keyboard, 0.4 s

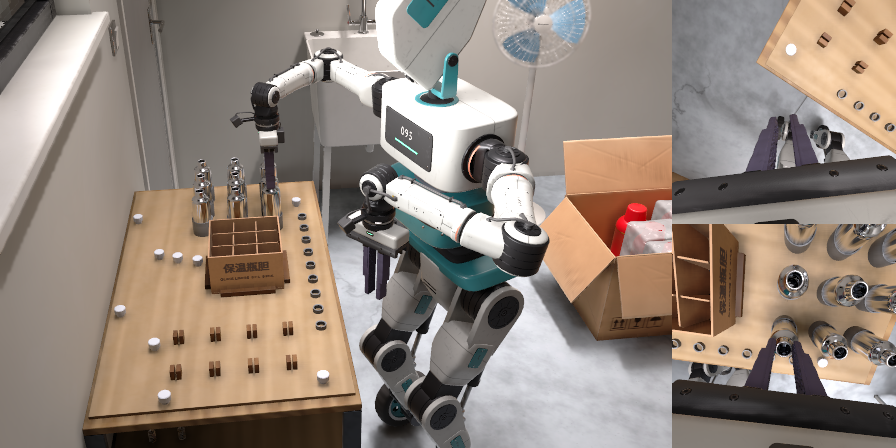R -186 984 1874, 1 100 0, -13 0 99, 27. L 84 938 1291, 0 100 0, -75 0 67, 20. Base. Camera 1145, 0 51 86, 100 0 0

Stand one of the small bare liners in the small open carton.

R> r80 s13 x4
